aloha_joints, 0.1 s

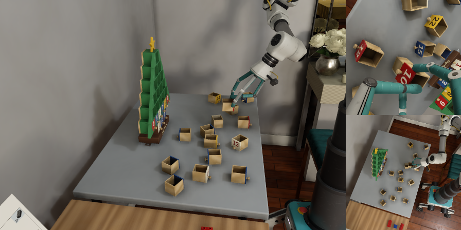R joints 52 52 -116 133 -2 -78 104, 410 -141 117, 55 2 -83, 83 4 55, 45, tips 0 30 179, 25 12 202, -26 13 201. Torso joints 522. Camera 515 976 653, 12 -88 -47, -99 -12 -5
[0.914, 0.909, -2.018, 2.321, -0.038, -1.359, 1.808, 0.25, 0.000, 0.030, 0.179, 0.025, 0.012, 0.202, -0.026, 0.013, 0.201, 0.522]

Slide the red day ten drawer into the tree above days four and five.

[0.999, 0.761, -1.941, 2.227, 0.108, -1.386, 1.776, 0.17, 0.000, 0.029, 0.180, 0.017, 0.010, 0.200, -0.018, 0.012, 0.200, 0.522]
